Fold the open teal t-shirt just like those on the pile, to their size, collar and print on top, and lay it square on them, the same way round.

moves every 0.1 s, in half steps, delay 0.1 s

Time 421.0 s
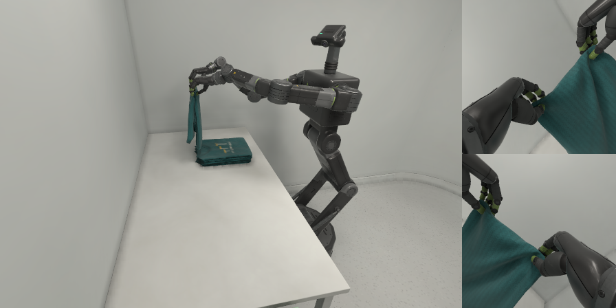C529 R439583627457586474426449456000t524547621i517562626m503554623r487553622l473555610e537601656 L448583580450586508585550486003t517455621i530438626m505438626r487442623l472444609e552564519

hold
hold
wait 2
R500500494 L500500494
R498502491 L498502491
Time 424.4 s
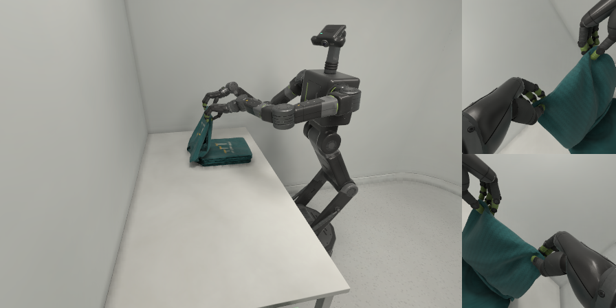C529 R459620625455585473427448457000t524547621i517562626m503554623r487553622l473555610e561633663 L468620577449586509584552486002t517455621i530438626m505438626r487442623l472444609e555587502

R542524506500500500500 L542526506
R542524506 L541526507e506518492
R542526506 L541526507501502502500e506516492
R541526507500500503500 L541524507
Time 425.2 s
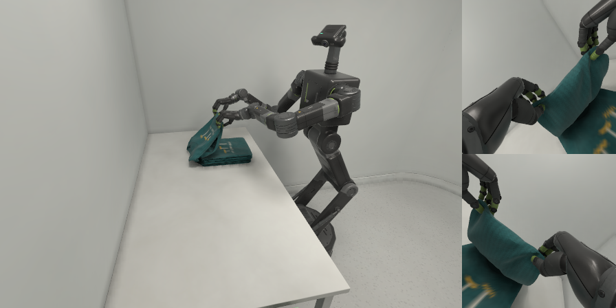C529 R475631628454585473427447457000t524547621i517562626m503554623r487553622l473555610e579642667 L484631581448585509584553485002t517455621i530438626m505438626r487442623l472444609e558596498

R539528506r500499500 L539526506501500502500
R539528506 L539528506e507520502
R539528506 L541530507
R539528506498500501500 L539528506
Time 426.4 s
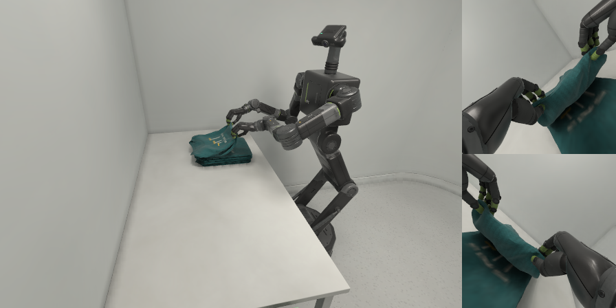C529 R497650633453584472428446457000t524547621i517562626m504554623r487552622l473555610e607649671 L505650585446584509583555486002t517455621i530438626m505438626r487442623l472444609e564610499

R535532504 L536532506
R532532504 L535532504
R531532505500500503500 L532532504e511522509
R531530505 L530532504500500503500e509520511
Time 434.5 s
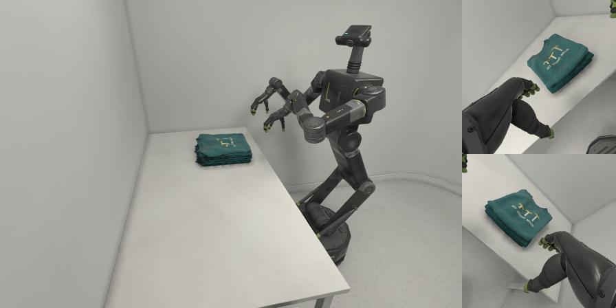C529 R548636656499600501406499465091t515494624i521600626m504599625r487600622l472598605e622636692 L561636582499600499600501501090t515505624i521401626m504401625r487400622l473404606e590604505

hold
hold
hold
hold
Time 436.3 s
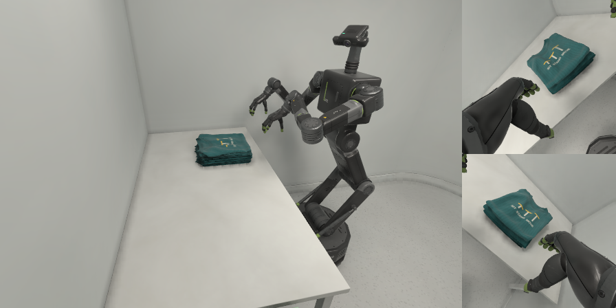C529 R546637656500600501406500465091t515494624i521600626m504599625r487600622l472598605e622636692 L559637582500600500600500501090t515505624i521401626m504401625r487400622l473404606e590604505

done
